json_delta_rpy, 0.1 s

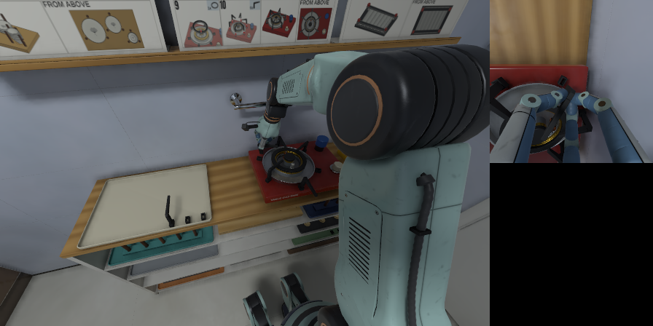R 542 -99 145, 30 4 -95, 77 -59 22, 1, tips 0 -14 146, 3 4 145, -5 4 144. Base. Head -23 45. Camera 58 179 584, 65 -27 -71, -39 -92 0

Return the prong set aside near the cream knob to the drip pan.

{"arm": {"position": {"x": -0.8, "y": 1.6, "z": -1.7}, "rotation": {"roll": -0.2, "pitch": 0.1, "yaw": 0.5}}}
